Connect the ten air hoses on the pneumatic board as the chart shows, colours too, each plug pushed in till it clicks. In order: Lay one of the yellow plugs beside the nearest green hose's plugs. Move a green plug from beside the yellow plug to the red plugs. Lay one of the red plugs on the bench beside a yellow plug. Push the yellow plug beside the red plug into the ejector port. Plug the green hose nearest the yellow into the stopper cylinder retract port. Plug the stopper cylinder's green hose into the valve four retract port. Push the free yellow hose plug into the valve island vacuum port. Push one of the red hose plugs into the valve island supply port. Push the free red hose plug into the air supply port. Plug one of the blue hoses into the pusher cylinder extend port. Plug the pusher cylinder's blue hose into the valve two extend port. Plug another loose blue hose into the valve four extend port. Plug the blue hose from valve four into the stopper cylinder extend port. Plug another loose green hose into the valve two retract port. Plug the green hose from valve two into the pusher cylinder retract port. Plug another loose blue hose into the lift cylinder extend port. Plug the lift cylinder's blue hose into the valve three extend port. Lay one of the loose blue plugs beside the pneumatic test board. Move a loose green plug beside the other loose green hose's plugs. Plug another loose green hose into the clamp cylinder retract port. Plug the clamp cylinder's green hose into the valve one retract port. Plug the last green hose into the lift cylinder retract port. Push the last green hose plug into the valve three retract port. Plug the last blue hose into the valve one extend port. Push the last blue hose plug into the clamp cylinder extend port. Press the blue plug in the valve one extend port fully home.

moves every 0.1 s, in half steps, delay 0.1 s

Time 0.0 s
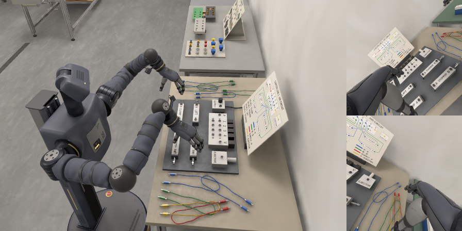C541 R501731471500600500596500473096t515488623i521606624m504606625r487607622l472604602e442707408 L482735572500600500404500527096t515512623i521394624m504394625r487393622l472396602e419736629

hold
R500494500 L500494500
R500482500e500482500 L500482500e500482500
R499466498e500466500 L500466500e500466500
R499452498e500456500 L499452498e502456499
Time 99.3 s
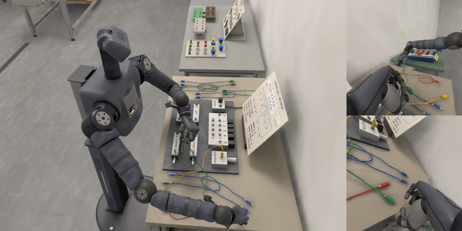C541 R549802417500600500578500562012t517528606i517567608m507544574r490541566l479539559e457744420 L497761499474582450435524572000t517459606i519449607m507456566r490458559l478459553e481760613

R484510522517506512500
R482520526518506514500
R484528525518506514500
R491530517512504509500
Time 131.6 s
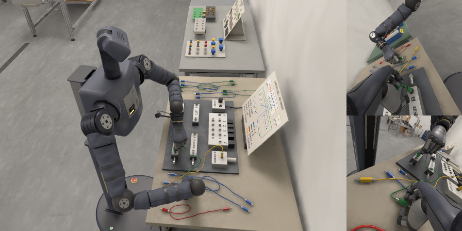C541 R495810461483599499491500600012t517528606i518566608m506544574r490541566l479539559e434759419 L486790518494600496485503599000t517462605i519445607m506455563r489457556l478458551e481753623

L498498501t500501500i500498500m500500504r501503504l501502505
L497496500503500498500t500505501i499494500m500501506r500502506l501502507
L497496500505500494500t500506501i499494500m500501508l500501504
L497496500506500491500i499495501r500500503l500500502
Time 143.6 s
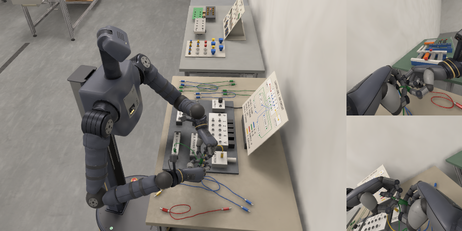C541 R517759469535530589592504462001t518534606i518557608m506545563r490543556l478542551e401770432 L517755469479586453435524572000t517463606i519445607m507457570r490460563l479461557e495760577

Lt501494497m500500497r500500497l501500498
Rt500506498 Lm500500497r500500497l500500498
hold
Lm500500497r500499497l500500498
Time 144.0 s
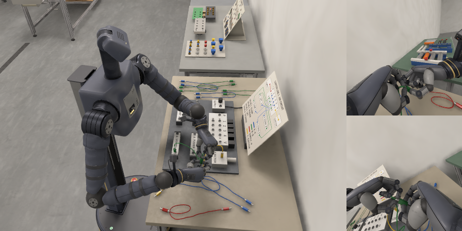C541 R517759469535530589592504462001t518534606i518557608m506545563r490543556l478542551e401770432 L517755469479586453435524572000t517463606i519445607m507456566r490460560l479461555e495760577

R500500500
hold
Lm500499499r500499499l500499499
Lt501495498i501504498m500499501r500499500l500499500
Lt500500499i500499499m500500505r500501502l500500502
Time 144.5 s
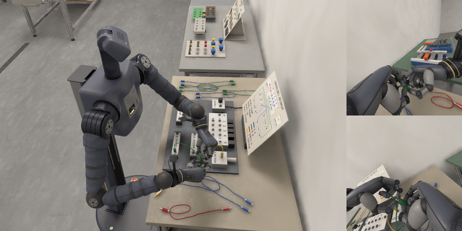C541 R517759469535530589592504462001t517534606i518557608m506545563r490543556l478542551e401770432 L517755469479586453435524572000t517463605i519445607m507456564r490459558l479461553e495760577

Lt500504501i499495501m499501509r500501506l500501505
Lt500505502i499494501m499501509l500501504
Lt500504501i499494501
Lm500500504r500500502l500500502
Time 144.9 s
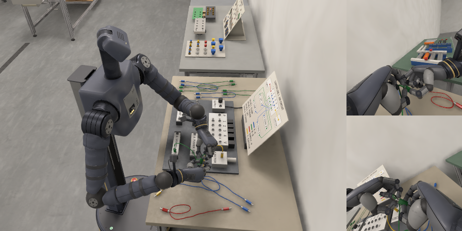C541 R517759469535530589592504462001t517534606i518557608m506545563r490543556l478542551e401770432 L517755469479586453435524572002t517466606i518441608m506457571r491460562l478461557e495761577

L500498500i500499500m500499504r500500502
L500494503
L501494504i500501500r499500502l501500501
L501498502
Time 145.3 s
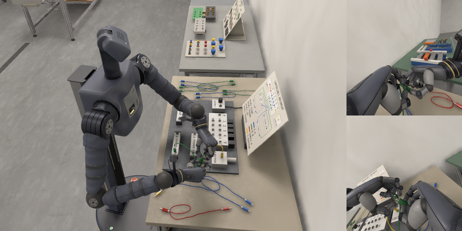C541 R517759469535530589592504462002t517534606i518557608m506545563r490543556l478542551e401770432 L517755469479586453435524572006t517468606i518437608m506457575r491460565l478461558e495760577

hold
hold
Lm500499500
hold
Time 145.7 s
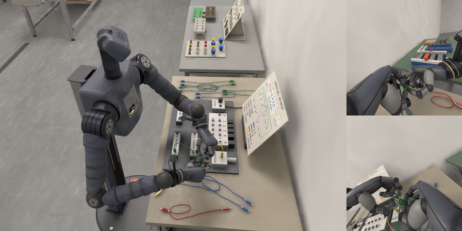C541 R517759469535530589592504462002t517534606i518557608m506545563r490543556l478542551e401770432 L517755469479586453435524572006t517468606i518438608m506456576r490460566l479461559e495760577

Lm500500499
hold
hold
L498500497506502498500
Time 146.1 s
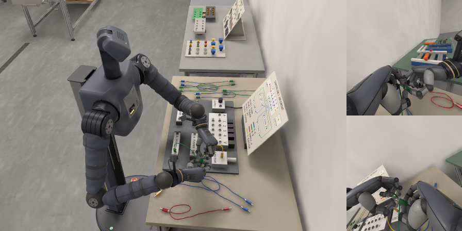C541 R517759469535530589592504462002t517534606i518557608m506545563r490543556l478542551e401770432 L517755469479586453435524572006t517468606i518438608m506456575r490460566l479461559e495760577

L496498495509502496500t500497500i500503500
L498498497508500497500t500498499i500503499m500500499r500500499
Lt500497500i500502500m500500499r501500500
Lt500499499i500502499
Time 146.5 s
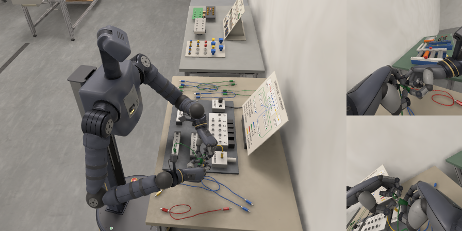C541 R517759469535530589592504462002t517534606i518557608m506545563r490543556l478542551e401770432 L517755469481588457436522573003t517466606i518440608m506456574r490460566l479461559e496759575

Lt500499500i500501500m500500501
L499502498i500502499m500500501
L498506497t500499501i500503501r499500500
L498506497t500496500i500505500
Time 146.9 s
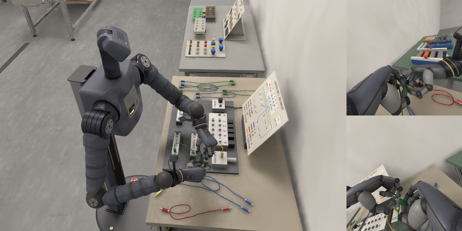C541 R517759469535530589592504462002t517534606i518557608m506545563r490543556l478542551e401770432 L517755469481588457436522573001t517465606i518441608m506457573r491460566l479461559e496759575

Lt500496500
Lt500501500i500501500
Lt501498498i501503498m500500499r500500499
Lt501495497i501506497m500500497r500500497l500500498
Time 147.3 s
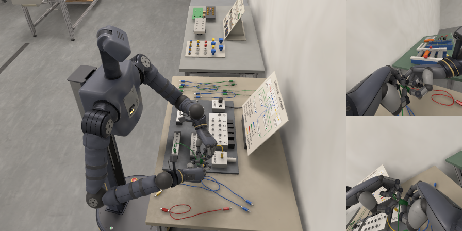C541 R517760469535530589592504462002t517534606i518557608m506545563r490543556l478542551e401770431 L517755468481588457436522573000t517464607i518444608m506457574r490460566l479461559e496759575

Lt501493496i501507496m500500497
Lm500500497r500500497l501500497
Lm500500497r500500497
Lt501494497m500500497l501499498
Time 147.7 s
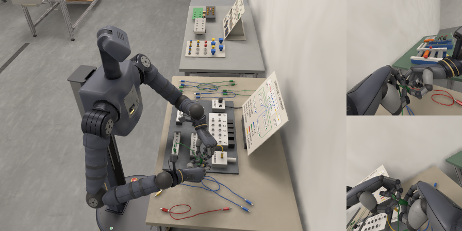C541 R517759469535530589592504462002t517534606i518557608m506545563r490543556l478542551e401770432 L517755468481588457436522573000t518464605i519445607m506457570r490460563l479461557e496759575

Lm500500497r500500497l500500498
hold
Lm500500497r500499497l500500498
hold
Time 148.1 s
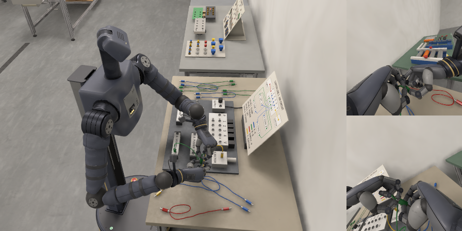C541 R517759469535530589592504462002t517534606i518557608m506545563r490543556l478542551e401770432 L517755468481588457436522573000t518464605i519445607m506456566r490460559l479461554e496759575

hold
Lm500499498r500499498l500499498
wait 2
Lr500498499l500499499
hold
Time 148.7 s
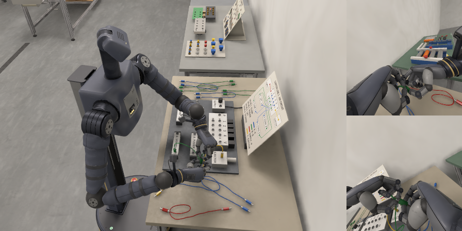C541 R517759469535530589592504462002t517534606i518557608m506545563r490543556l478542551e401770432 L517755468481588457436522573000t518464605i519445607m506455563r490459557l478459551e496759575

hold
hold
hold
hold
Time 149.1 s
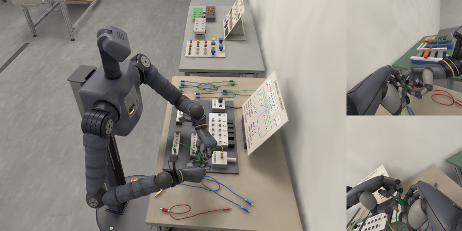C541 R517759469535530589592504462002t517534606i518557608m506545563r490543556l478542551e401770432 L517755468481588457436522573000t518464605i519445607m506455563r490457556l478459551e496759575

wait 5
Rt502507497i502492496
hold
hold
Rt501506497i501493496
Rt500502499i500497499
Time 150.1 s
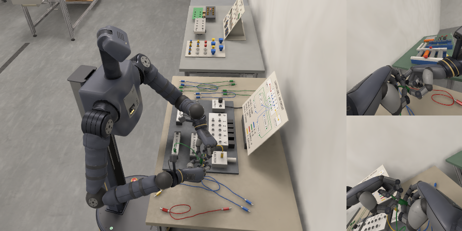C541 R517759469535530589592504462002t517534606i520557608m506545563r490543556l478542551e401770432 L517755468481588457436522573000t518464605i519445607m506455563r490457556l478459551e496759575

Rt500499500i500501500
Rt500498500i500502500
Rt500496500i500503499
Rt500495501i499504499
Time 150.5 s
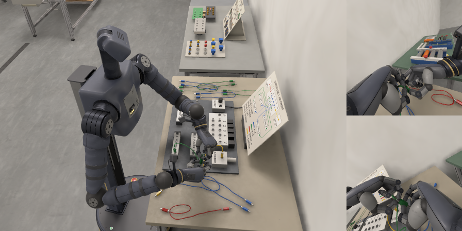C541 R517759469536530589592503462005t517532606i519559608m506545563r490543556l478542551e401770432 L517755468481588457436521573000t518463605i519445607m506455563r490457556l478459551e496759575

Rt500494501i499506500m500499505r500498503l500499501
Rt500497500i499505500m500498507r500498506l500498505
R499500498i499504500m500498507r500498506l500499504
R494496489m500500506r500500503l501499506
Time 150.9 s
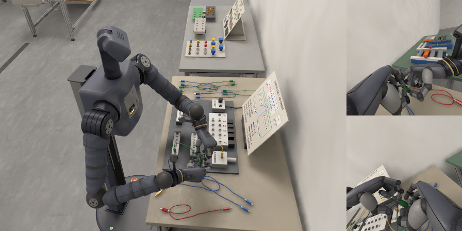C541 R517759469535530589592503462012t517526607i518565608m506543568r490540560l478540554e401770432 L517756468481588457436521573000t518463605i519445607m506455563r490457556l478459551e496759575

R489492476t500501500m500501505r500500502
R484486449498500501500r500500502l501499504
R484484429495502504500r500500502l500500502 L501500502
R520508444480506513500r500500502e525482466 L506500518502500499500
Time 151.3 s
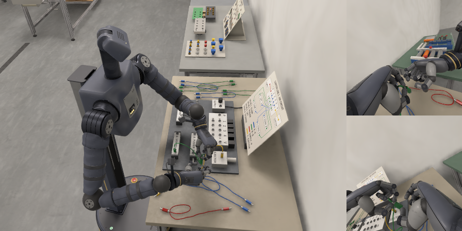C541 R514757461536531588592504462013t517527607i518567608m506543574r490540564l479539559e399768428 L517755468481588457436521573000t518463605i519445607m506455563r490457556l478459551e496759575

R565540473464512525500r500500502e577498482 L513500543505498496500
R594554494457516530500e610504499 L521502574508498497500e510488563
R598558501457516533500 L529504598510500497500e510482583
R596560505457516535500 L532504611514500495500
